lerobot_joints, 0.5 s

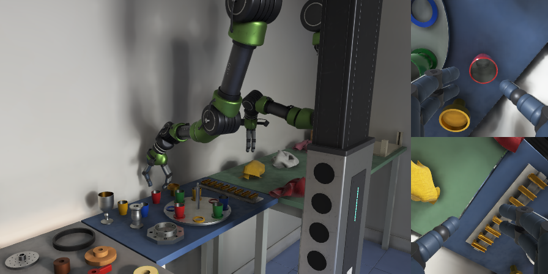R joints 0 -14 117 -30 -76 -130, 414 -277 1003, 0 0 -100, -65 76 0, 47, tips 0 -33 146, 12 31 147, -12 31 147. L joints -15 16 63 -33 -52 -124, 596 131 883, -1 0 -100, 89 45 -1, 48, tips 0 33 145, 12 -32 146, -12 -32 147. Torso joints 819. Base. Camera -530 1118 1410, 64 -74 -21, -75 -66 1
{"right_j1.pos": 0.4, "right_j2.pos": -14.4, "right_j3.pos": 117.1, "right_j4.pos": -30.3, "right_j5.pos": -76.0, "right_j6.pos": -130.3, "right_grip.pos": 37, "right_thumb_x.pos": 0.0, "right_thumb_y.pos": -32.7, "right_thumb_z.pos": 145.8, "right_index_x.pos": 11.5, "right_index_y.pos": 31.5, "right_index_z.pos": 146.6, "right_middle_x.pos": -11.5, "right_middle_y.pos": 31.2, "right_middle_z.pos": 147.0, "left_j1.pos": -15.0, "left_j2.pos": 16.0, "left_j3.pos": 62.8, "left_j4.pos": -32.5, "left_j5.pos": -51.9, "left_j6.pos": -124.3, "left_grip.pos": 38, "left_thumb_x.pos": 0.0, "left_thumb_y.pos": 33.2, "left_thumb_z.pos": 145.1, "left_index_x.pos": 11.5, "left_index_y.pos": -32.3, "left_index_z.pos": 146.4, "left_middle_x.pos": -11.5, "left_middle_y.pos": -32.0, "left_middle_z.pos": 146.8, "t1.pos": 819.3, "forward.pos": 0.0, "left.pos": 0.0, "turn_left.pos": 0.0}

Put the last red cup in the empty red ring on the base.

{"right_j1.pos": 0.4, "right_j2.pos": -14.4, "right_j3.pos": 117.1, "right_j4.pos": -30.3, "right_j5.pos": -76.0, "right_j6.pos": -130.3, "right_grip.pos": 37, "right_thumb_x.pos": 0.0, "right_thumb_y.pos": -32.8, "right_thumb_z.pos": 145.8, "right_index_x.pos": 11.5, "right_index_y.pos": 31.9, "right_index_z.pos": 146.6, "right_middle_x.pos": -11.5, "right_middle_y.pos": 31.3, "right_middle_z.pos": 147.0, "left_j1.pos": -14.4, "left_j2.pos": 17.2, "left_j3.pos": 59.3, "left_j4.pos": -34.4, "left_j5.pos": -50.0, "left_j6.pos": -121.3, "left_grip.pos": 38, "left_thumb_x.pos": 0.0, "left_thumb_y.pos": 33.0, "left_thumb_z.pos": 145.9, "left_index_x.pos": 11.5, "left_index_y.pos": -32.5, "left_index_z.pos": 146.4, "left_middle_x.pos": -11.5, "left_middle_y.pos": -31.5, "left_middle_z.pos": 147.1, "t1.pos": 819.3, "forward.pos": 0.0, "left.pos": 0.0, "turn_left.pos": 0.0}
